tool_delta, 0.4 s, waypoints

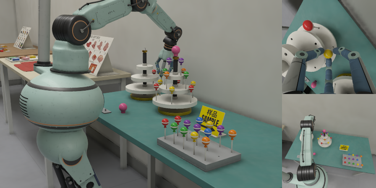R 121 356 1910, -22 96 19, 72 29 -63, 27, tips 0 -23 146, 19 10 147, -18 10 147. Base. Camera 499, 0 24 97, 100 0 0

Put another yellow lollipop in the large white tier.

R500499498500500500513t500494500i507505500m492505500
